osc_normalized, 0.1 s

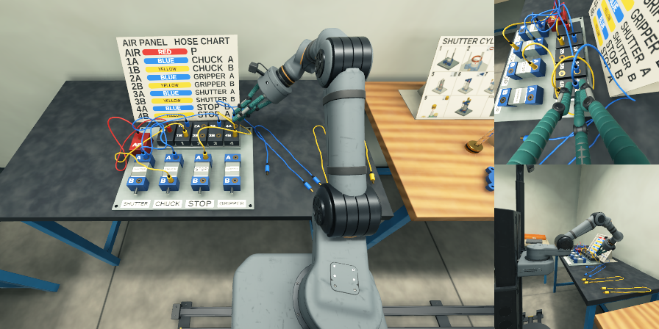R 631 200 102, -7 71 -70, 83 44 36, 16. Base. Head 0 55. Camera 12 169 689, 57 0 -82, 0 -100 0

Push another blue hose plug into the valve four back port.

[0.000, -0.009, -0.025, 0.000, 0.000, 0.000, 1.00, 0.000, 0.000, 0.000, 0.000, 0.000]
